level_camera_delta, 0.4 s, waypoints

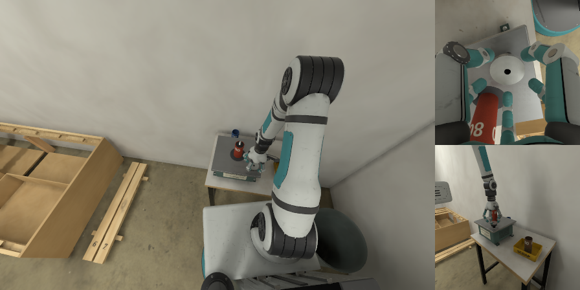R 215 849 455, 0 100 -1, -99 0 -14, 70, tips 0 -43 146, 41 -13 146, 25 35 146, -25 34 146, -41 -13 147. Base. Camera 1061, 0 82 57, 100 0 0

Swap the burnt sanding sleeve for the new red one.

R500517500500500500501t500500500i501500500m501501500r500500500l500500500 B500500500
